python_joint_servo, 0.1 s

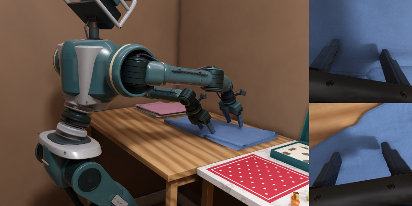R joints 83 20 -100 49 -104 56 45, 696 -199 796, 42 -4 -91, -14 -99 -2, 70. L joints 62 -14 -83 67 24 -80 74, 513 -171 793, 60 -8 -79, -14 -99 0, 70. Torso joints 324. Base. Camera -562 -1023 1227, 64 73 -23, 75 -66 2
right.servo_j([1.441, 0.346, -1.748, 0.856, -1.819, 0.979, 0.780])
right.gripper.move(0.070)
left.servo_j([1.083, -0.237, -1.456, 1.173, 0.418, -1.389, 1.293])
left.gripper.move(0.070)
torso.move(0.324)
base.move(0.000, 0.000, 0.000)

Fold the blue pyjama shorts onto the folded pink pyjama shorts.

right.servo_j([1.428, 0.335, -1.748, 0.836, -1.820, 0.968, 0.775])
left.servo_j([1.073, -0.239, -1.461, 1.161, 0.411, -1.374, 1.293])
